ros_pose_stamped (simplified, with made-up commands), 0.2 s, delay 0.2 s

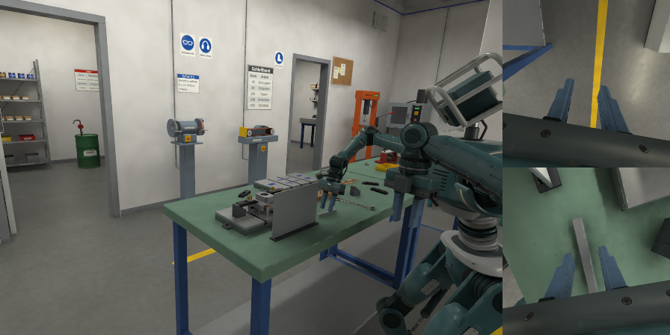R 456 -187 40, 17 19 -97, 72 -69 -1, 33. L 322 358 225, 0 1 -100, -64 77 0, 33. Base. Camera 587 1086 502, 16 -96 -23, -98 -18 3
right_pose: {position: {x: 0.4560, y: -0.1868, z: 0.0397}, orientation: {x: -0.913, y: -0.387, z: -0.117, w: 0.055}}
right_gripper: {position: 0.0330}
left_pose: {position: {x: 0.3217, y: 0.3584, z: 0.2254}, orientation: {x: -0.342, y: 0.940, z: 0.002, w: 0.003}}
left_gripper: {position: 0.0329}
base: {forward: 0.0000, left: 0.0000, turn_left: 0.000}

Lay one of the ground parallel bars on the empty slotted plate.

right_pose: {position: {x: 0.4487, y: -0.1925, z: 0.0187}, orientation: {x: -0.915, y: -0.383, z: -0.117, w: 0.055}}
right_gripper: {position: 0.0000}
left_pose: {position: {x: 0.3217, y: 0.3583, z: 0.2254}, orientation: {x: -0.342, y: 0.940, z: 0.002, w: 0.003}}
base: {forward: 0.0000, left: -0.0001, turn_left: 0.000}
